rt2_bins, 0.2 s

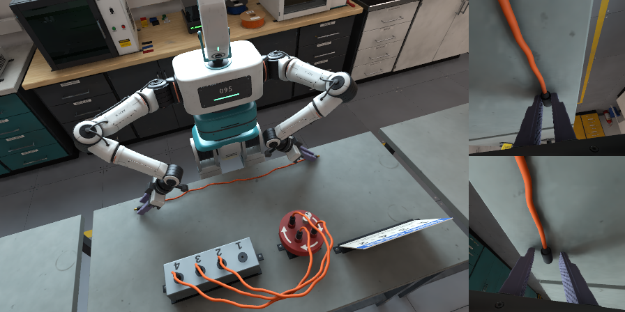R 314 -440 18, -16 -67 -72, 97 -23 0, 44. L 312 313 19, 5 73 -69, -100 7 0, 16. Base. Camera 970 -152 951, -64 12 -76, 28 96 -9

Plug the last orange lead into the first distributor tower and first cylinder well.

0 128 128 128 128 128 128 241 128 128 128 128 128 128 255 128 128 128
